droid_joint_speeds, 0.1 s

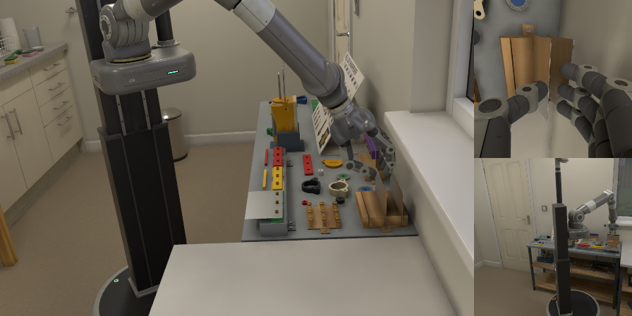R joints -15 64 25 83 -29 16 -17, 656 442 904, 24 40 -88, 45 76 47, 13, tips 0 -19 176, 30 17 178, 0 17 178, -30 17 178. Torso joints 896. Base. Camera 1553 -346 1457, -84 37 -39, 44 89 -10

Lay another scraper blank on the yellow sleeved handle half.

[0.05, 0.11, 0.05, -0.16, -0.03, 0.10, -0.11, 0.92, 0.000, 0.000, 0.000, 0.000, 0.000, 0.000, 0.000, 0.000, 0.000, 0.000, 0.000, 0.000, 0.001, 0.000, 0.000, 0.00]
